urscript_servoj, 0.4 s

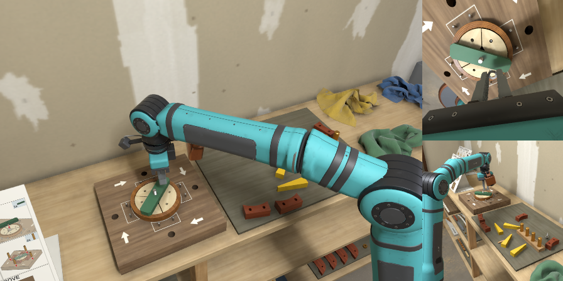R joints -57 12 82 -1 86 143, 456 608 985, 0 -1 -100, 100 8 0, 17. Camera -212 538 1710, 74 -8 -67, -11 -99 -1
servoj([-0.9977, 0.2176, 1.4325, -0.0093, 1.4932, 2.4913])
rq_move(214)

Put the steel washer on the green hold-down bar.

servoj([-1.0379, 0.2358, 1.4237, -0.0019, 1.4816, 2.5299])
rq_move(253)
